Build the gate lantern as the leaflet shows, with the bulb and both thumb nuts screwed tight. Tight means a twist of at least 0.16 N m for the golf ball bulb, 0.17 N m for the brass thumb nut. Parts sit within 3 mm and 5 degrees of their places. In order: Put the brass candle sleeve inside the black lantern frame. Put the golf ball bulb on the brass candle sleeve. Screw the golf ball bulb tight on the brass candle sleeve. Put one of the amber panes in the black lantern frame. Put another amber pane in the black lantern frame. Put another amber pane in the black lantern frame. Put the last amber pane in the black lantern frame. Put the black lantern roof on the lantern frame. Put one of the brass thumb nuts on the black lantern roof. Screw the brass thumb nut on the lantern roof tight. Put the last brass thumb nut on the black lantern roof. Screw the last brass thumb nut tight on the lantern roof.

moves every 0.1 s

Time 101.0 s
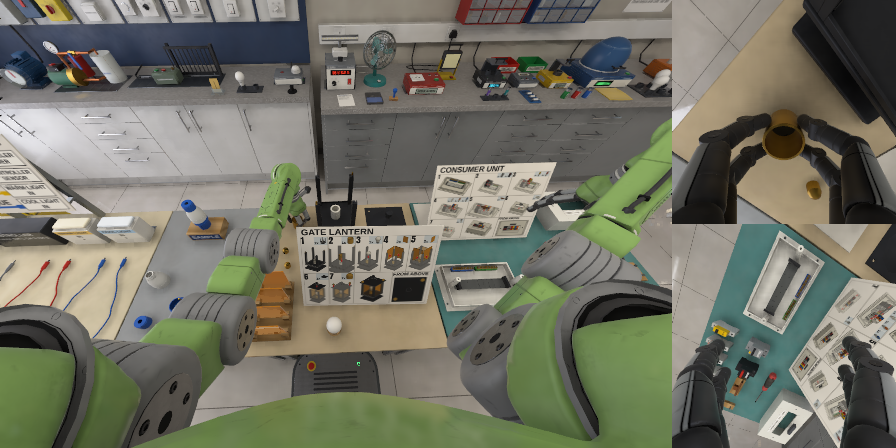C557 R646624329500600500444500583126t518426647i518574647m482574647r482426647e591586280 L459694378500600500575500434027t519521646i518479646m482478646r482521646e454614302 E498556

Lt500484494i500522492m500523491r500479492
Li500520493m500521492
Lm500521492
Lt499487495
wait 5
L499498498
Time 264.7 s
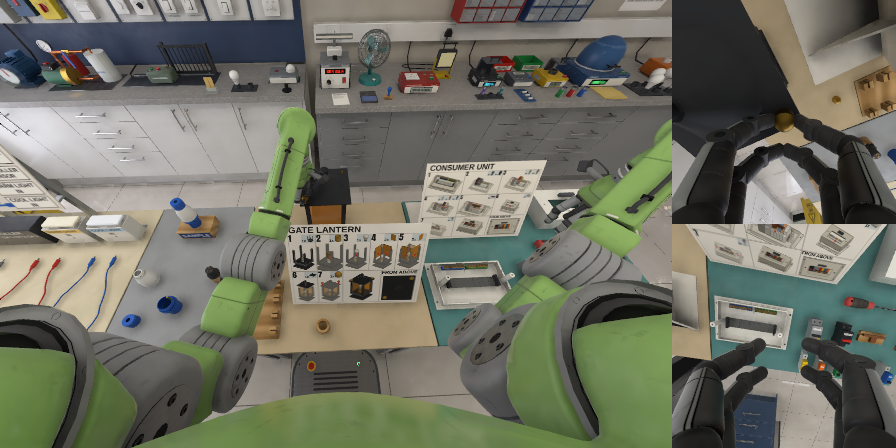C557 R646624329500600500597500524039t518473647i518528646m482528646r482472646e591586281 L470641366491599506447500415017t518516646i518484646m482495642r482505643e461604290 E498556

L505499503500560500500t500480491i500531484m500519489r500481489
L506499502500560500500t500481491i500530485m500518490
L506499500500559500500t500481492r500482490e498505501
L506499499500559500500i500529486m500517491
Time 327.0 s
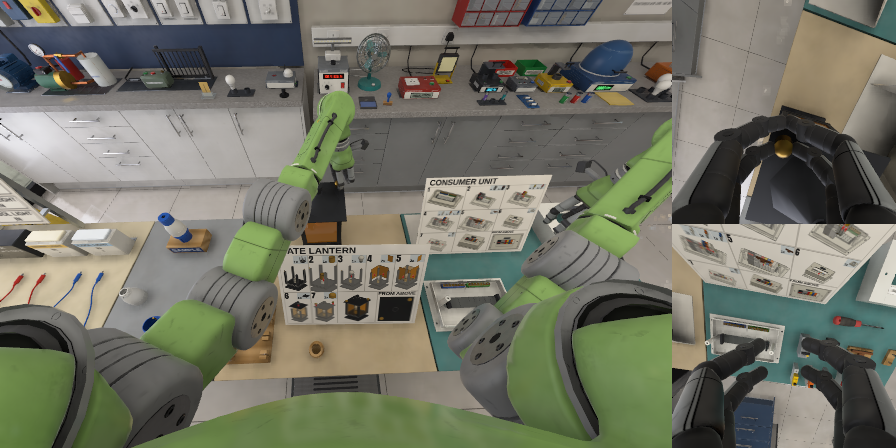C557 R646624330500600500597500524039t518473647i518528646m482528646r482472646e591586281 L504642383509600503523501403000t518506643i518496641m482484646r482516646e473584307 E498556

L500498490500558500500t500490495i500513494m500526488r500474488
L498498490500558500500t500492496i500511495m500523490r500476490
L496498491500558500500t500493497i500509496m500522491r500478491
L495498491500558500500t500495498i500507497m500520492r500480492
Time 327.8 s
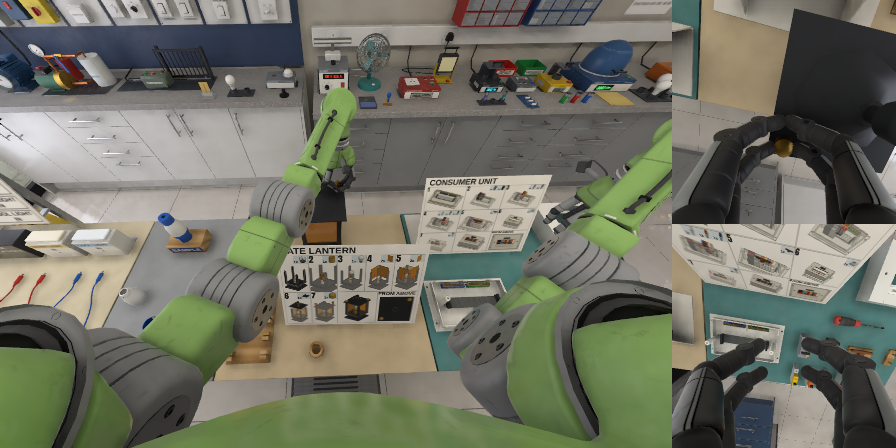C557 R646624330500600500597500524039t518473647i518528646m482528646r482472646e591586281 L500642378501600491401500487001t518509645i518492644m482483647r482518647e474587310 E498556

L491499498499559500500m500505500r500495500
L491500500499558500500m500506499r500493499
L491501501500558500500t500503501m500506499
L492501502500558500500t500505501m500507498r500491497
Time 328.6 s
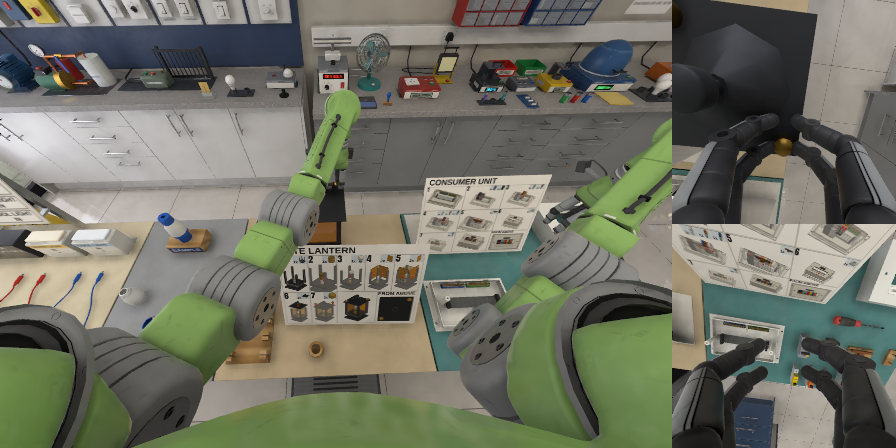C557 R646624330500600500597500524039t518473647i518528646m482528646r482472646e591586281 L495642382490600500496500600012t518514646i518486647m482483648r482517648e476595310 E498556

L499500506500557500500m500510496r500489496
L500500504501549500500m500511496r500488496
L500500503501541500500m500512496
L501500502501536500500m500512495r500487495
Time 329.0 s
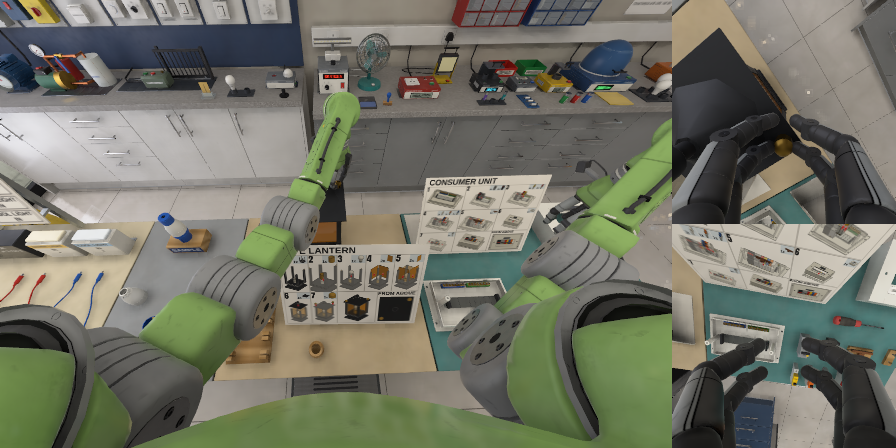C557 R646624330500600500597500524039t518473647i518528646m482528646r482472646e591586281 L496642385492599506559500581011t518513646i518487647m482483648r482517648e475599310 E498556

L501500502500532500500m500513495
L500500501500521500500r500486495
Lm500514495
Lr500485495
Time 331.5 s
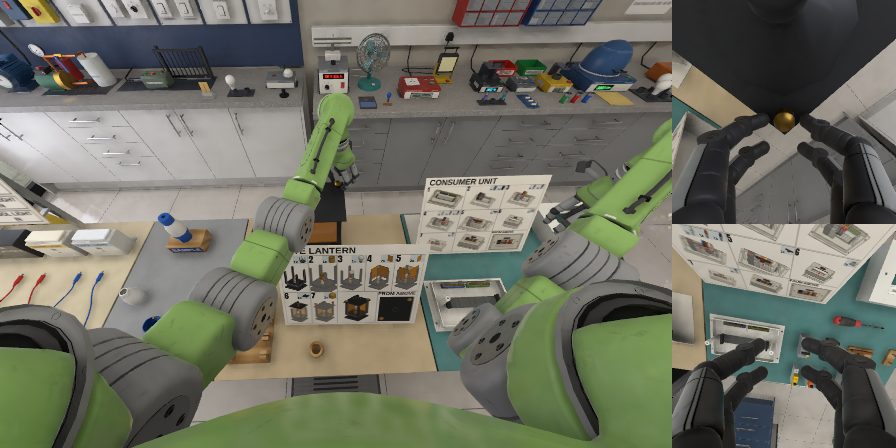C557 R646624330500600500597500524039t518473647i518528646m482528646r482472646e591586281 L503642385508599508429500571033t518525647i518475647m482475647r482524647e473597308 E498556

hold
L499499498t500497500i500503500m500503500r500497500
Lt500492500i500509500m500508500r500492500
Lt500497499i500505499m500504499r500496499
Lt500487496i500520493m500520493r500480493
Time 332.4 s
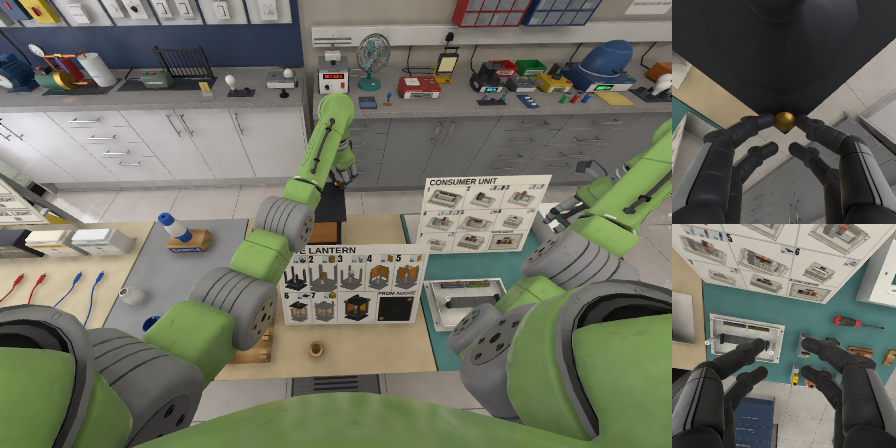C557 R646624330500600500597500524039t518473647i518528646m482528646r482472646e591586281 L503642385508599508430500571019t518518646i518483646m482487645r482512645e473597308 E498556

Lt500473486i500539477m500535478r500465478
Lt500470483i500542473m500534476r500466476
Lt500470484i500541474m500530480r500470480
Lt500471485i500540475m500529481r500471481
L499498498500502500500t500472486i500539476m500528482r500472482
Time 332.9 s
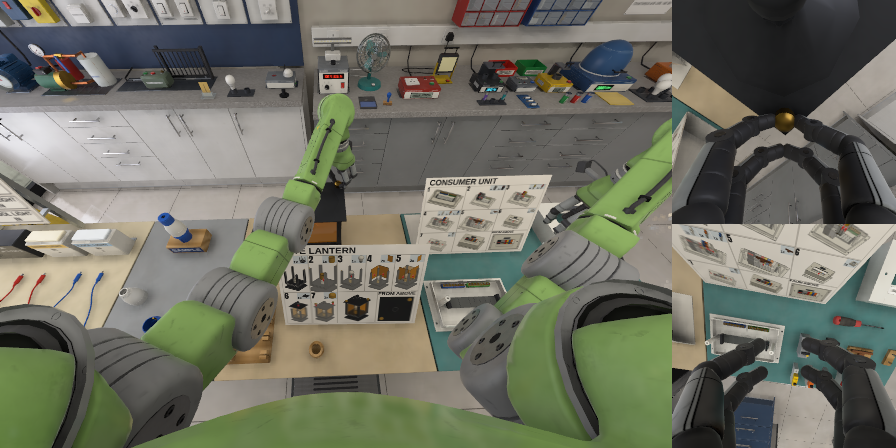C557 R646624330500600500597500524039t518473647i518528646m482528646r482472646e591586281 L503643385508599508430500571015t518516645i518485645m482495642r482505642e473597308 E498556

L500498497500512500500t500473486m500527482
L501498496500524500500i500538478m500527483r500473483
L501498495500530500500t500474487m500526484r500474484
L501498495500529500500t500475487i500537479m500525484r500475484
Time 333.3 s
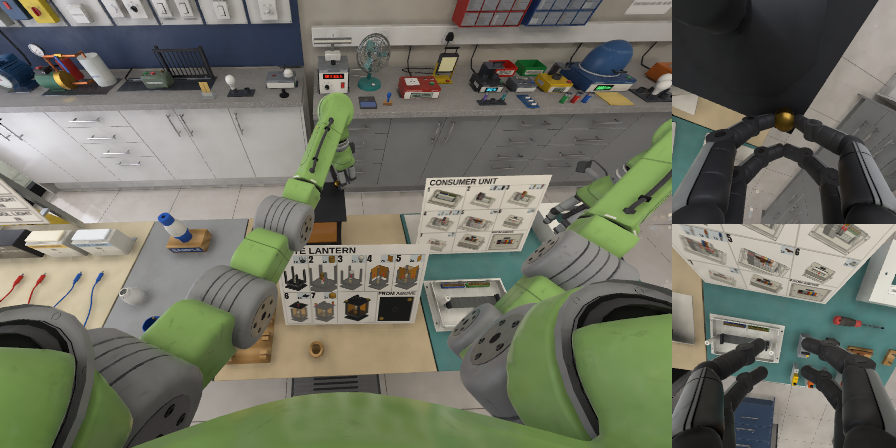C557 R646624330500600500597500524039t518473647i518528646m482528646r482472646e591586281 L504643384510599505457500590016t518516645i518484645m482495642r482505642e473597308 E498556

L500498496500519500500t500476488i500536480m500524485
Re501499502 Li500535480r500476485e501501503
Lt500477489i500535481m500523486r500477486
L499498498500500500500
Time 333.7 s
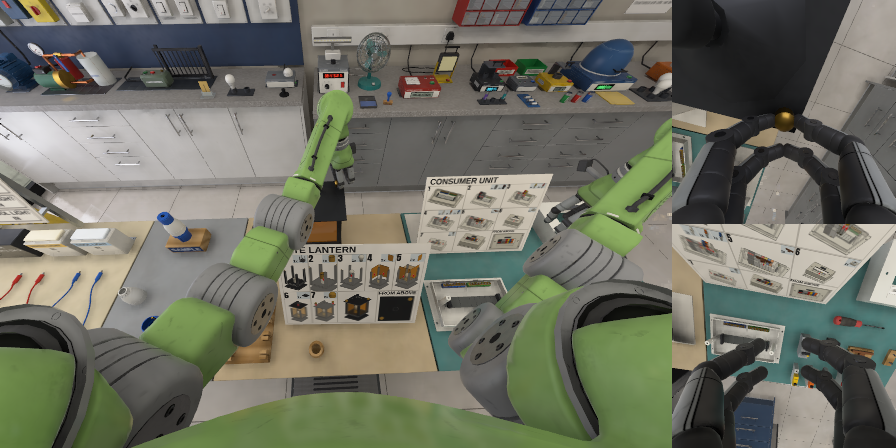C557 R646623330499600500597500524039t518473647i518528646m482528646r482472646e591585281 L504641383511599504467500594016t518516645i518484646m482495642r482505642e473597309 E498556

L499498498500502500500i500534481r500478486
L499498497500510500500
L499498496500519500500t500478490i500534482m500522487r500478487
L499498495500524500500
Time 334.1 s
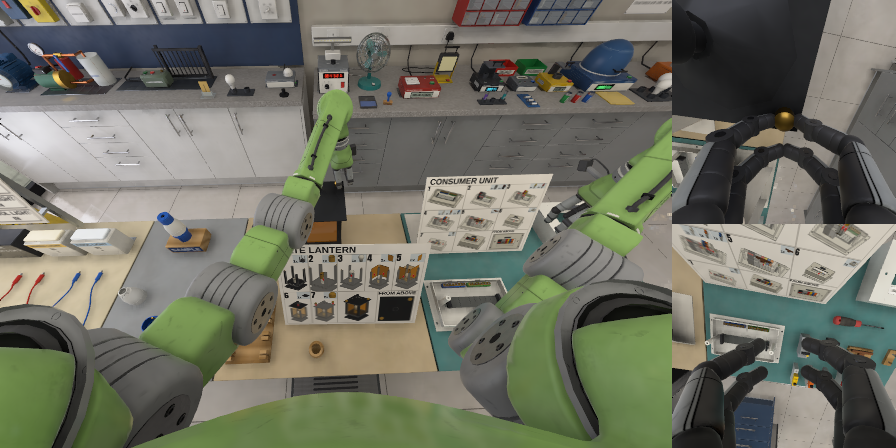C557 R646623330500600500597500524039t518473647i518528646m482528646r482472646e591585281 L504642383511599502480500598016t519516645i518484646m482495642r482505642e473596309 E498556

L499498495500524500500
L499498496500516500500i500533483m500521488r500479488
Lt500479490i500532483m500520488r500480488
Lt499480491m500519489r500481489
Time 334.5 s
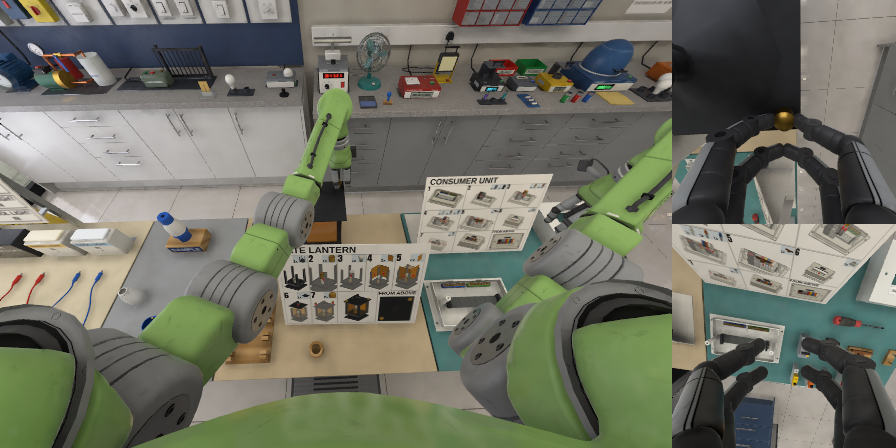C557 R646623330500600500597500524039t518473647i518528646m482528646r482472646e591585281 L504641382511599499503500600016t519516646i518484646m482495642r482505642e473596310 E498556

Lt499481491i500531484
L499499498501502500500i501530485m500518490r500482490
L498499497501512500500
L498498495500522500500t500482492
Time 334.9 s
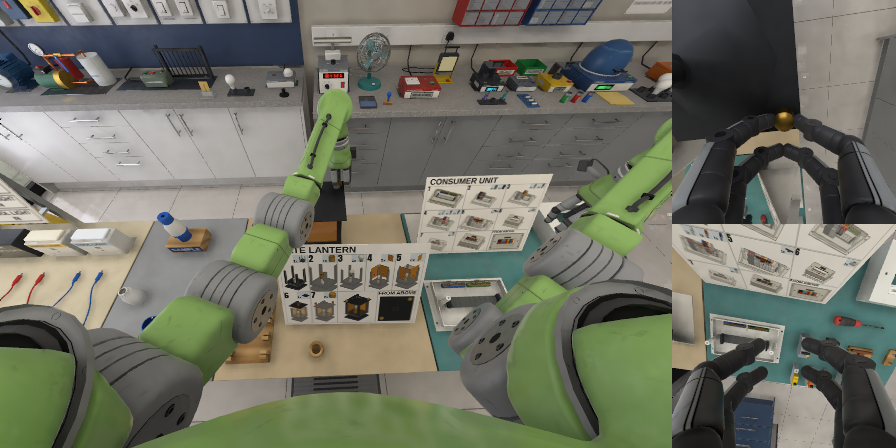C557 R646623330500600500597500524039t518473647i518528646m482528646r482472646e591585281 L504641382511599499514500599016t518516646i518484646m482495642r482505642e473596310 E498556

L498498495500528500500i501530485
L498498495500528500500
L498498496500518500500
hold
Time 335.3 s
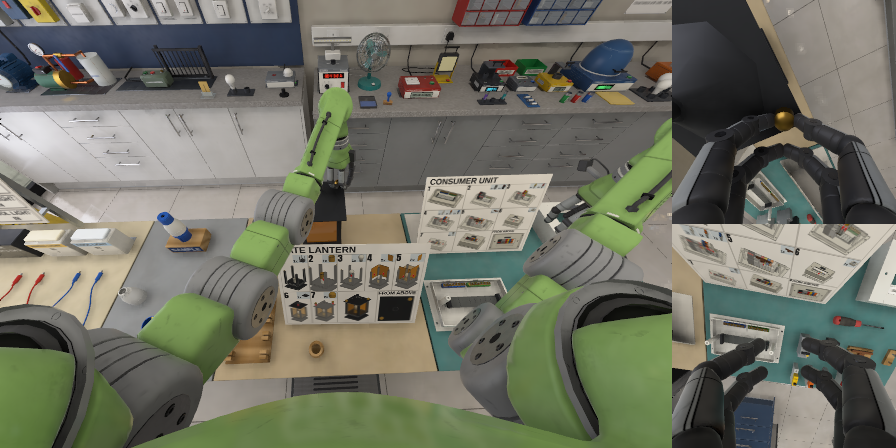C557 R646623330500600500597500524039t518473647i518528646m482528646r482472646e591585281 L504641380510599495542500591016t519516646i518484646m482495642r482505642e474595311 E498556

Li501529486m500517491r500483491
hold
L498498498500502500500
L498499497500509500500
L497499497501516500500t499483492i501528486m500516491r500484491
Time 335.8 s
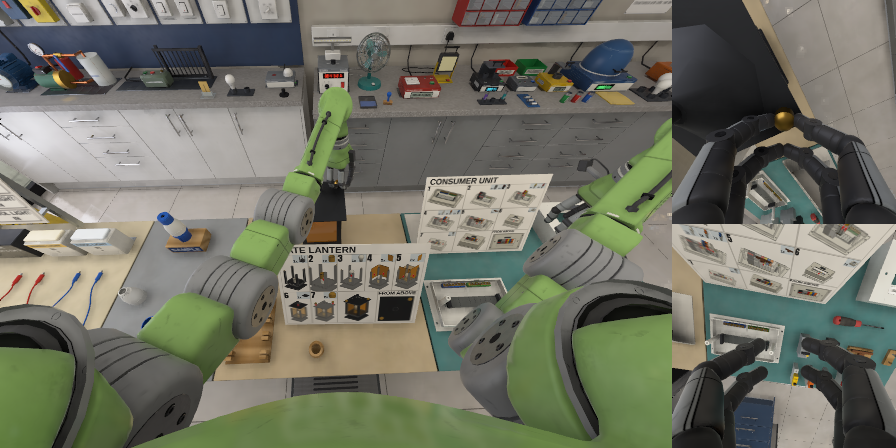C557 R646623330500600500597500524039t518473647i518528646m482528646r482472646e591585281 L504641380510599494547501588016t519516646i518484646m482495642r482505643e474595311 E498556

L497498496501520500500i501528486
L497499496500520500500i501528486
L497499498500513500500i501529485
L498498498i502529485
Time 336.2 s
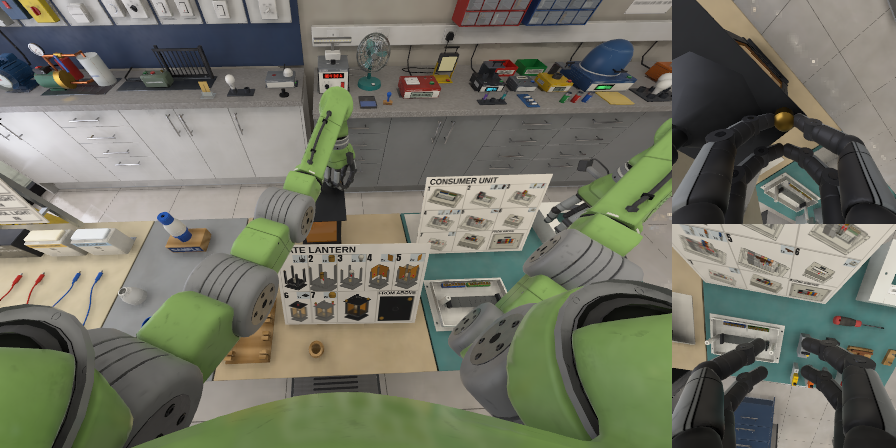C557 R646623330500600500597500524039t518473647i518528646m482528646r482472646e591585281 L503641379508599492567500574016t519516646i518484646m482495642r482505643e474594312 E498556

Li502529486r500483491
Lt499482492i502529485m500517491
Lt499486494i501523489m500513493r500487493
Lt500495498i501508497m500505498r500495498
L499499499500500499500t500501500i500499500m500499500r500501500
L499499499500499500500t500501500i500499500m500499500r500501500
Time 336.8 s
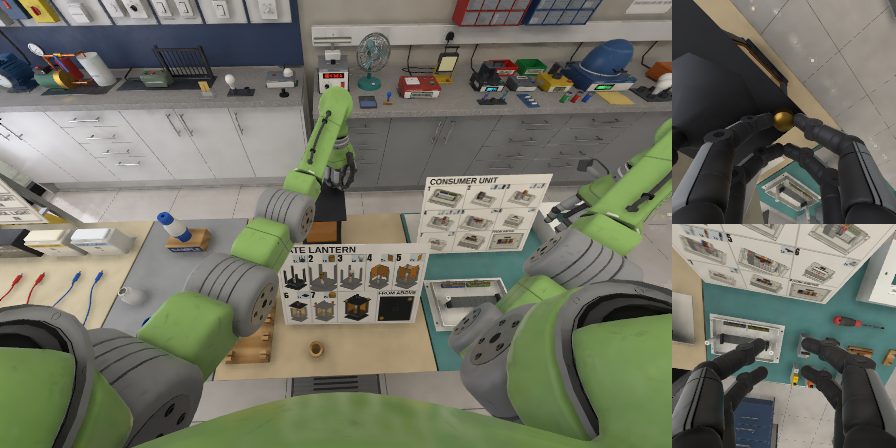C557 R646623330500600500597500524039t518473647i518528646m482528646r482472646e591585281 L503641379509599492567500574019t519517646i518482647m482494643r482506643e474594312 E498556

L499498499500495500500t500502500i500499500m500498500r500502500
L500492500500479500500t500503500i500499500m500498500r500502500
L501487502501461500500t500506500i500496500m500492501r500508501
L501489504501451500500t499506500i500494499m500487502r500513502
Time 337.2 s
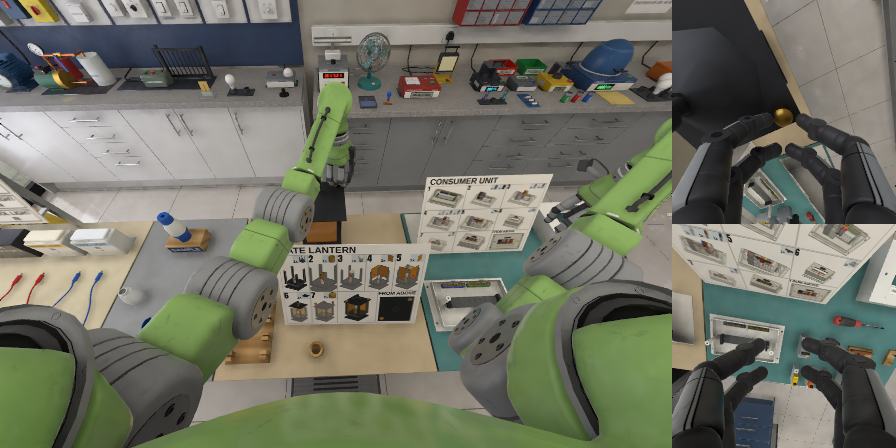C557 R646623330500600500597500524039t518473647i518528646m482528646r482472646e591585280 L504639380510599495543500590025t519520646i518480647m482491643r482509643e473593311 E498556

L501496504500449500500i500496500m500487503r500513503
L499499504499449500500t499501501m500490502r500510502
L498499505500450500500
L496500505500449501500t500500501m500497501r500503501
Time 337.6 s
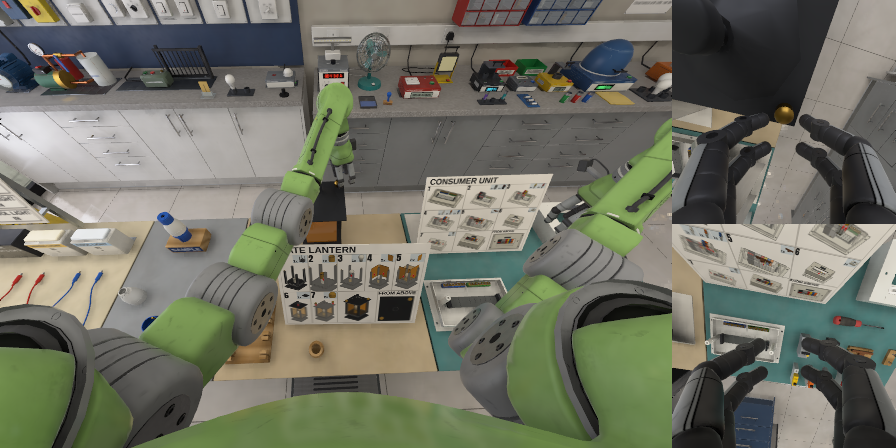C557 R646623330500600500597500524039t518473647i518528646m482528646r482472646e591585281 L504638384510599504463500593033t518524647i518476647m482477646r482523646e473593310 E498556

L496500504500449501500
L495506503500449500500
L494511502500453500500m500499500r500501500
L494509500500469500500
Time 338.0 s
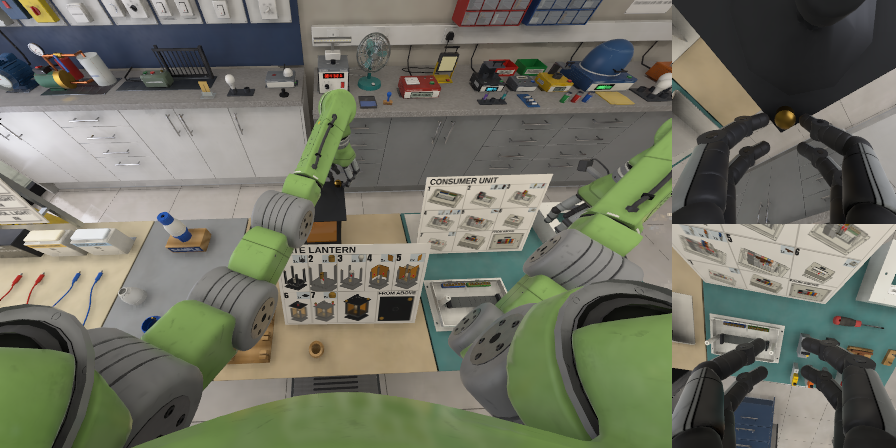C557 R646623330500600500597500524039t518473647i518528646m482528646r482472646e591585281 L502641386505599509412500548033t518524647i518476647m482476647r482524647e474593308 E498556

hold
L498499499
hold
Lt500496500i500503500m500503500r500497500
Lt500494500i500509500m500508500r500492500
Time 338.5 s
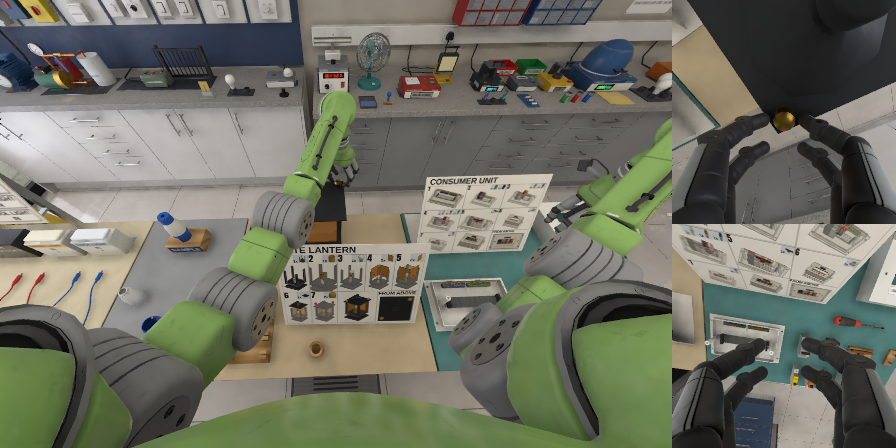C557 R646623330500600500597500524039t518473647i518528646m482528646r482472646e591585281 L502641386505599509410500544032t518524647i518476647m482476646r482524647e474593308 E498556

L499500499t500494500i500511500m500511500r500489500
Lt500494500i500505500m500505500r500495500
Lt500494500m500505500r500495500
Lt500489496i500515494m500512495r500487495
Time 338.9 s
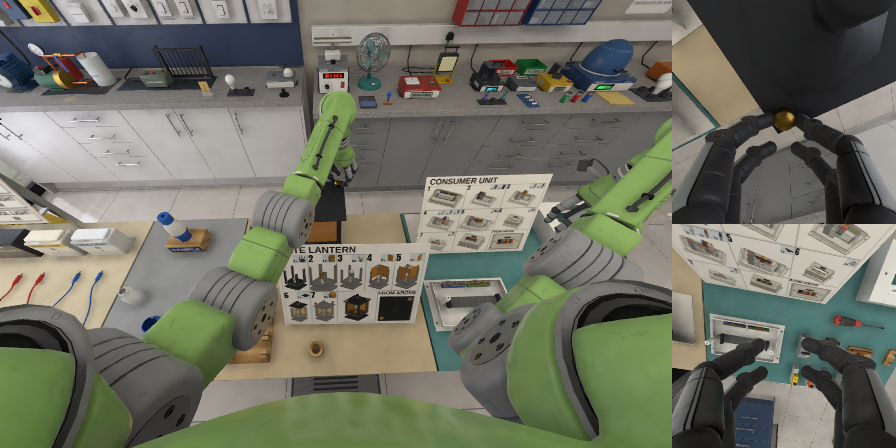C557 R646623330500600500597500524039t518473647i518528646m482528646r482472646e591585281 L502641386504599509410500544020t518517648i518482647m482484647r482516647e474593308 E498556

Lt500481490i500530485m500526487r500474487
Lt500479489i500533483m500526485r500474485
L499499498500501500500t500483492i500527487m500514492r500486492
L500498497500507500500t500485493i500525488m500512494r500488494
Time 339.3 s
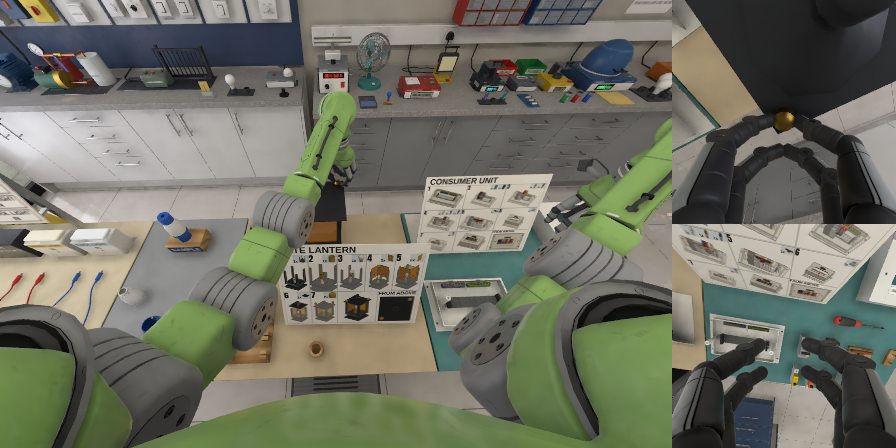C557 R646623330500600500597500524039t518473647i518528646m482528646r482472646e591585281 L502642386505599509411500546016t518516646i518484646m482494642r482505642e474593308 E498556

L500498497501515500500r500489494
L501499497501519500500
L500498497500518500500t500484493i500526488r500488494
L499498497500512500500
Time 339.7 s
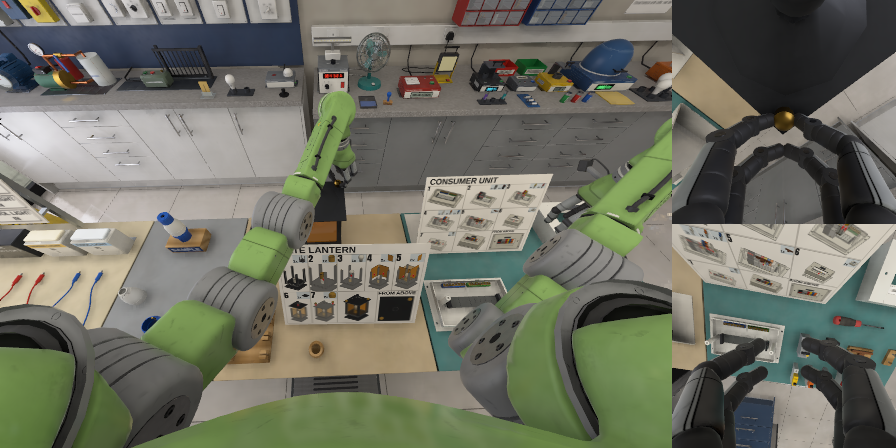C557 R646623330500600500597500524039t518473647i518528646m482528646r482472646e591585281 L503642386507599508423500564016t519516646i518484646m482494642r482505642e474594308 E498556

Lt499483492i500527487m500513493r500487493
hold
hold
L500499497500514500500
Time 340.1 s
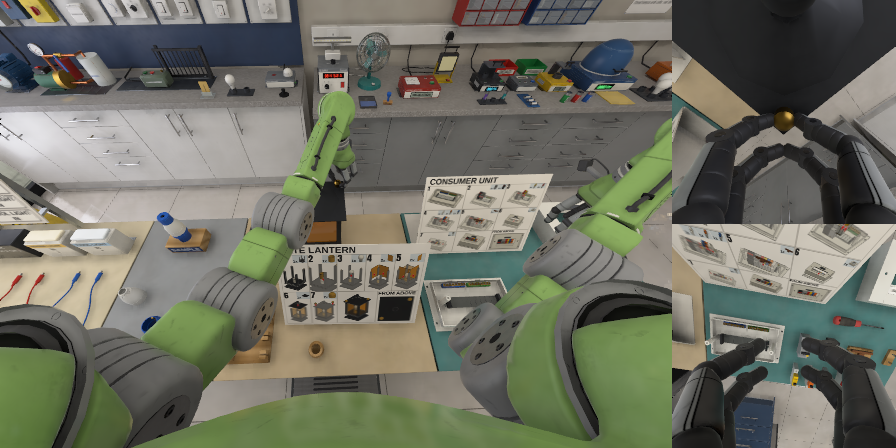C557 R646623330500600500597500524039t518473647i518528646m482528646r482472646e591585280 L503642385507599508427500568016t520516646i518484646m482494642r482505642e473594308 E498556

L501499495500526500500
L500498496500521500500
hold
Li501528487m500514493r500486493
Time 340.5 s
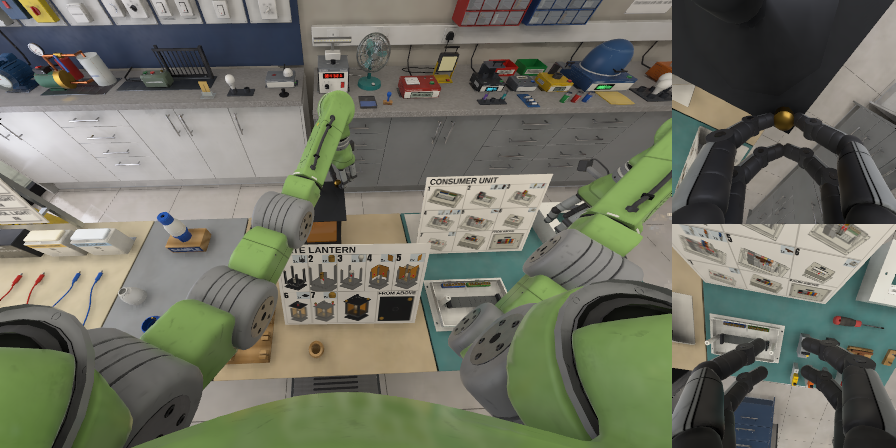C557 R646623330500600500597500524039t518473647i518528646m482528646r482472646e591585281 L503642385509599506444500583017t520516646i518483647m482494642r482505642e473594308 E498556

L498499498500501500500i501528487
L498499498500503500500i501528487
L499499497500512500500i502528486
L499499496500520500500i502528486
L499499496500517500500i502527486m500513493
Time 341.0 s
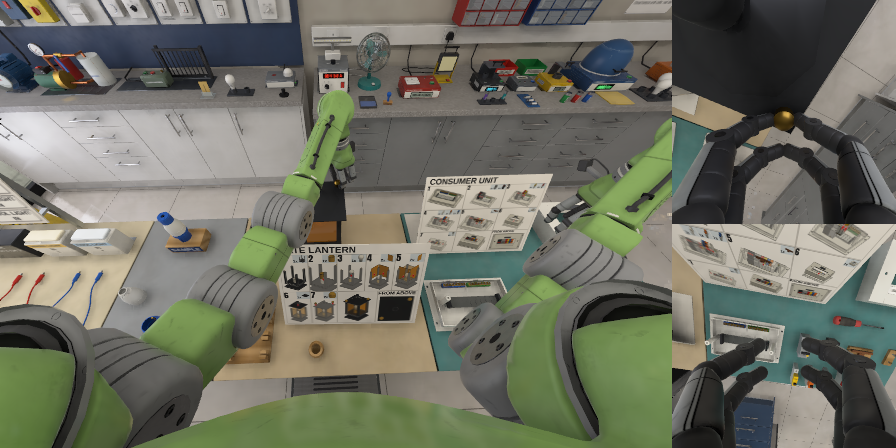C557 R646623330500600500597500524039t518473647i518528646m482528646r482472646e591585281 L504642384510599505456500590017t520516646i518483647m482494642r482505642e473594309 E498556

Li502528487
Li502527487
Li502528487
Lt499487495i502521491m500510495r500490495
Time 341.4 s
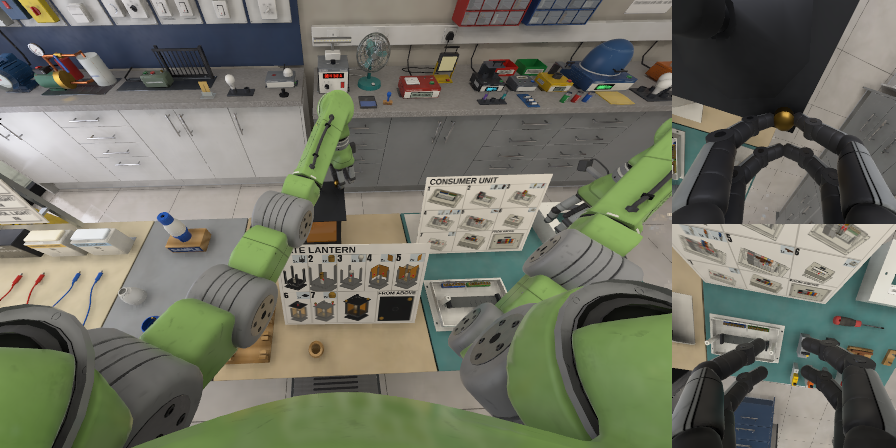C557 R646623330500600500597500524039t518473647i518528646m482528646r482472646e591585281 L504642384510599504461500592017t520516646i518483647m482494642r482505642e473594309 E498556

Lt499496499i501508498m500504499r500496499
Lt500501500i500499500m500499500r500501500
Lt500501500i500499500m500499500r500501500
Lt500502500i500499500m500498500r500502500
Lt500502500i500499500m500498500r500502500
Lt499506500i500495500m500492501r500508501
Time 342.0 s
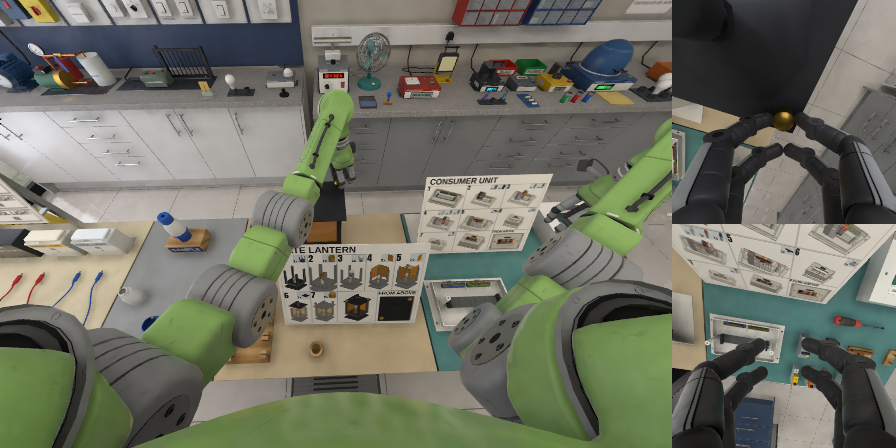C557 R646623330500600500597500524039t518473647i518528646m482528646r482472646e591585281 L504641384510599504462500592023t520519647i518480647m482492643r482508643e473594309 E498556

Lt499511500i500489499m500483502r500517502
Lt499514500i500483499m500479503r500521503
Lt499509500i500483499m500483503r500518503
Li500493500m500489502
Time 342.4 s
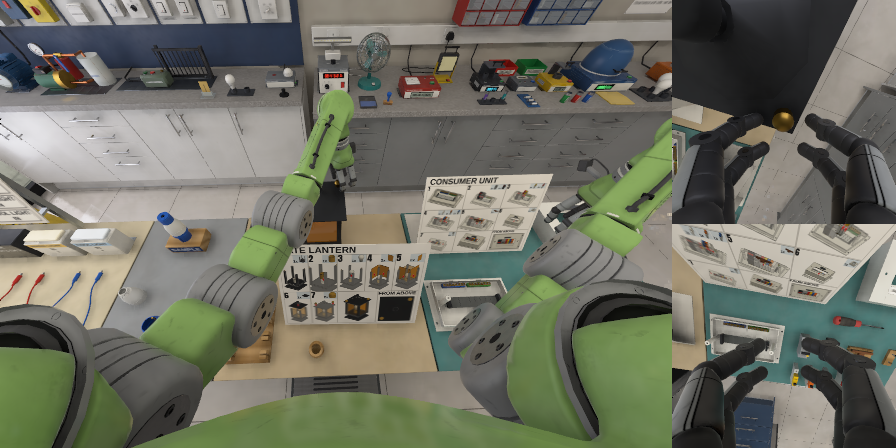C557 R646623330500600500597500524039t518473647i518528646m482528646r482472646e591585281 L504642384510599504462500592050t519532647i518466646m482473646r482527646e473594309 E498556

Li500501500r500506501
L499496498m500497500
L499486498
L497474499
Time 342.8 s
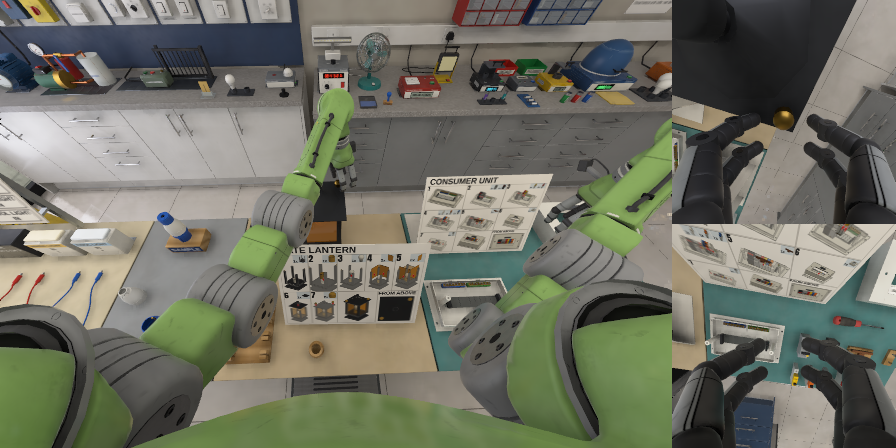C557 R646623330500600500597500524039t518473647i518528646m482528646r482472646e591585281 L504640384510599504462500592051t519533647i518466646m482468647r482532647e473593309 E498556

L488469504500499500500
L477470508499498501500
L464473511499497501500
L453477511499496502500
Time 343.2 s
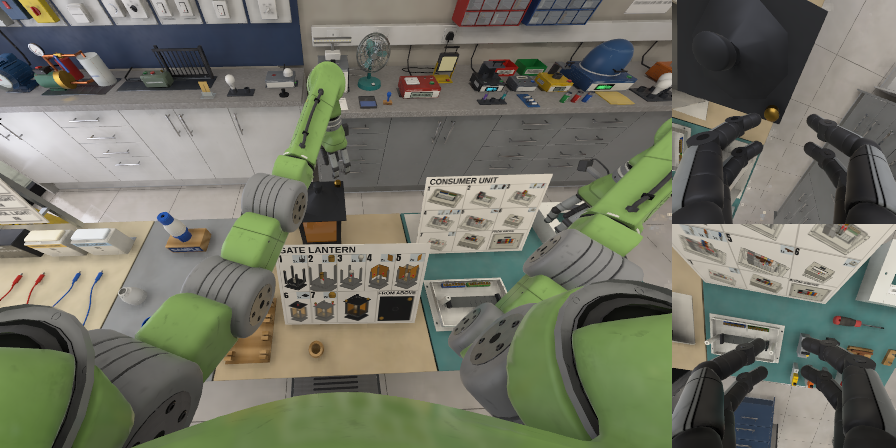C557 R646623330499600500597500524039t518473647i518528646m482528646r482472646e591585281 L495628387509600504460500591050t519533647i518466646m482467646r482533647e470584312 E498556

L446482506499495502500
L444487500498495502500
L444492493498495503500
L443494489499494503500
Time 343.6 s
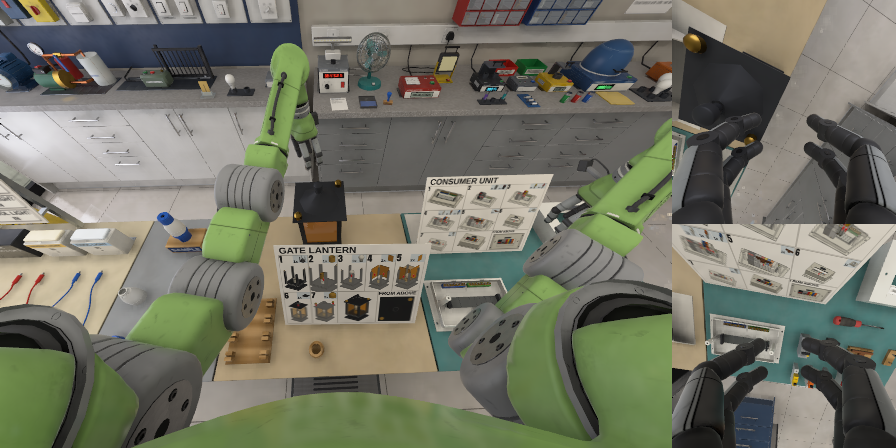C557 R646623330500600500597500524039t518473647i518528646m482528646r482472646e591585280 L473622388505600502453501588050t519533647i518466646m482467646r482533647e460580312 E498556

L443496488499494503500
L444495490498495503500
L444495493498495503500
L445494496499496502500
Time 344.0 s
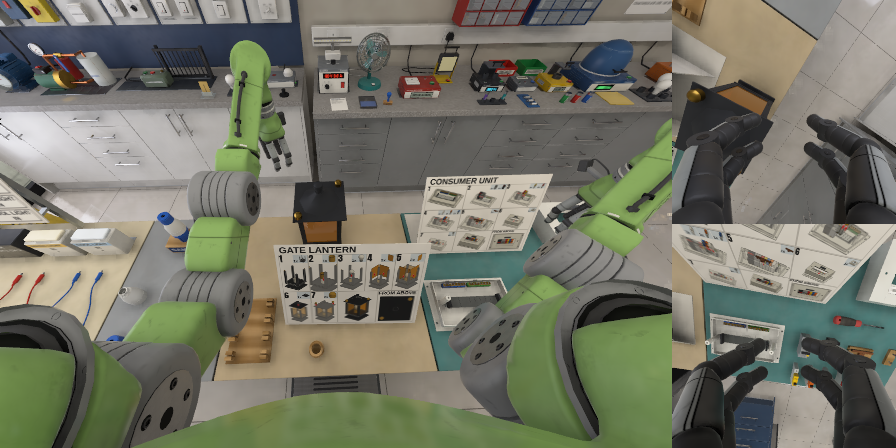C557 R646623330499600500597500524039t518473647i518528646m482528646r482472646e591585281 L450620385502600501446500584050t519533647i518466646m482467646r482533647e449580310 E498556

L453495496499497501500
L465496495499498501500
L481498495500499501500
L493498497
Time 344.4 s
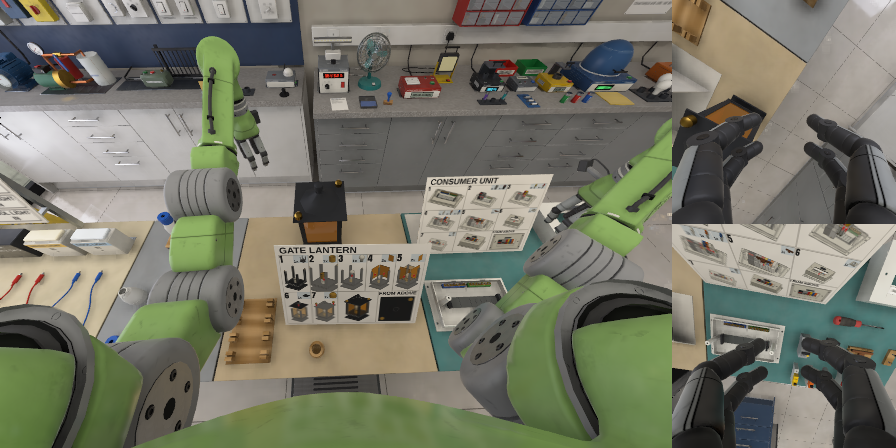C557 R647623330500600500597500524039t518473647i518528646m482528646r482472646e592585280 L436619383501600500444500583050t519533647i518466646m482467646r482533647e443579309 E498556

hold
hold
hold
hold
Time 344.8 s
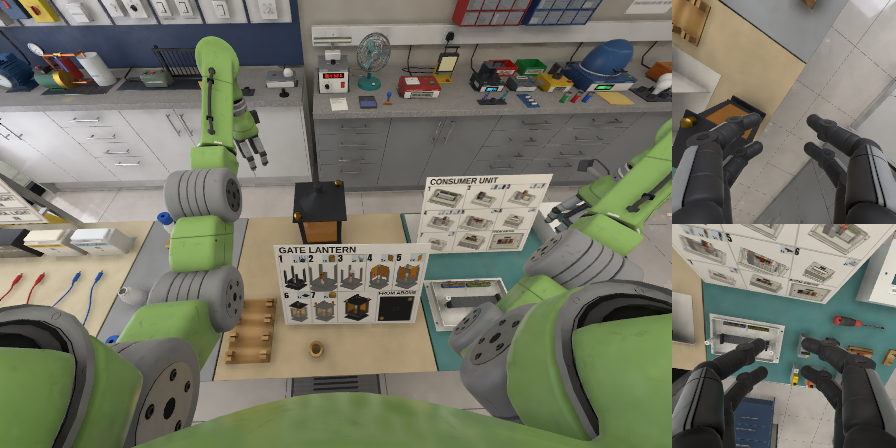C557 R646623330499600500597500524039t518473647i518528646m482528646r482472646e591585281 L435619383500600500444500583050t519533647i518466646m482467646r482533647e442579310 E498556

hold
hold
hold
hold
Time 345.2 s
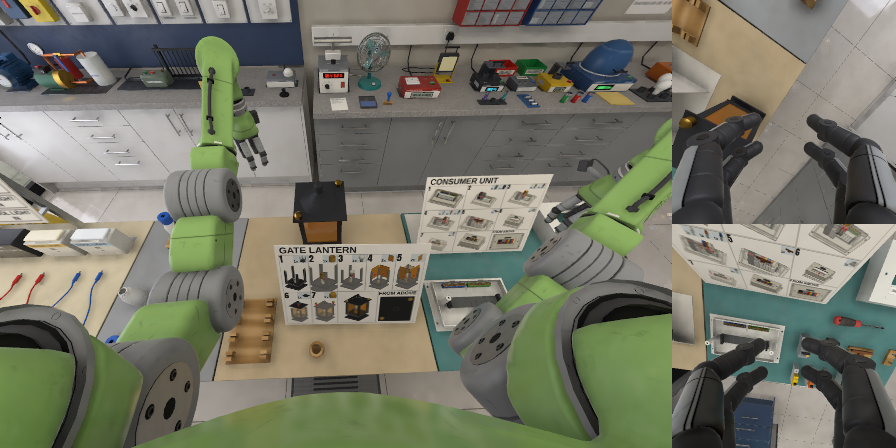C557 R646623330500600500597500524039t518473647i518528646m482528646r482472646e592585281 L435619383500600500444500583050t519533647i518466646m482467646r482533647e443579309 E498556

hold
hold
hold
hold
